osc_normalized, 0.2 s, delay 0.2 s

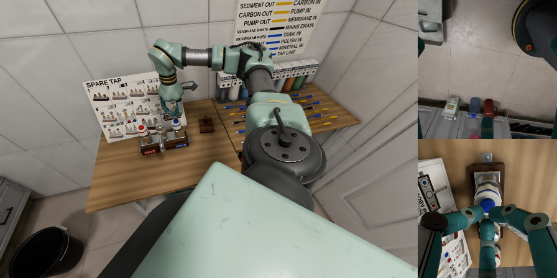R 465 -424 198, 0 0 -100, -26 97 0, 6, tips 0 -13 146, 9 5 145, -8 5 145. L 346 384 337, 0 0 -100, 0 -100 0, 142, tips 0 82 147, 71 -41 147, -71 -41 147. Base. Head -57 50. Camera 68 -65 651, 34 -54 -77, -84 -54 0

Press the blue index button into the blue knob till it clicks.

[-0.113, -0.096, 0.178, 0.000, 0.000, 0.000, 0.02, 0.000, -0.015, 0.000, 0.000, 0.000, 0.000, 0.000, 0.000, 0.000, 0.000, 0.000, 0.000, 0.000, 0.000, 0.000, -1.00, 0.000, 0.000, 0.000, 0.000, 0.000, 0.000, 0.000, 0.000, 0.000, 0.000, 0.000, 0.000, 0.000, 0.000]
